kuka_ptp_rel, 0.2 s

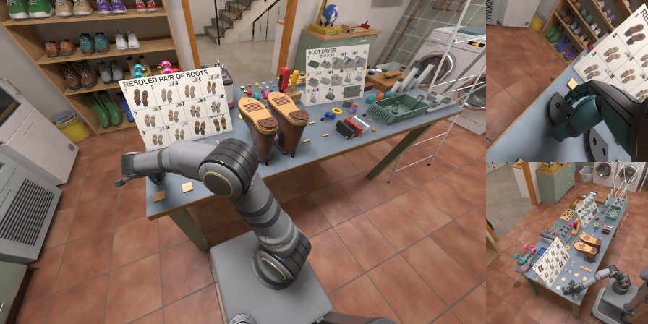R joints -30 29 17 91 -52 43 76, 493 312 18, 2 0 -100, 100 0 2, 59, tips 13 3 105, 18 75 105, 3 75 106. Torso joints 385. Base. Head -22 50. Camera 11 131 553, 60 -24 -77, -37 -93 0

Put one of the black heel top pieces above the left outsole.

GRIP(51.4)
SET_thumb({thumb_x -0.4, thumb_y 1.7, thumb_z 0.0})
SET_index({index_x 0.0, index_y -2.5, index_z 0.0})
SET_middle({middle_x 0.0, middle_y -3.2, middle_z 0.0})
